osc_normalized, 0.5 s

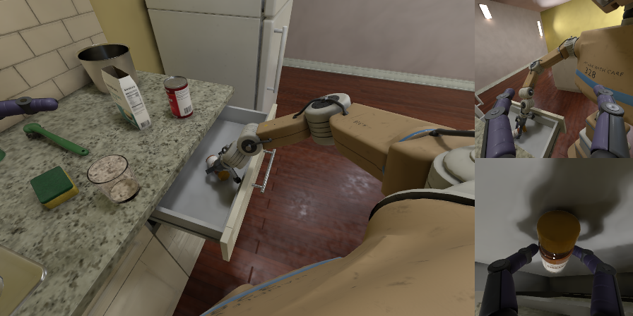R 552 -260 907, 59 2 -81, -3 100 0, 52, tips 0 -33 146, 0 35 147. L 337 74 1370, -41 -90 -15, -89 43 -13, 126, tips 0 75 146, 0 -74 147. Camera 83 -44 1517, 56 -37 -74, -55 -83 0

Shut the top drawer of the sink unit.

[-0.003, 0.003, 0.092, 0.000, 0.000, 0.000, -0.08, 0.000, -0.029, 0.000, 0.000, 0.021, 0.000, 0.000, 0.000, 0.000, 0.000, 0.000, 0.000, -1.00, 0.000, 0.000, 0.000, 0.000, 0.000, 0.000]
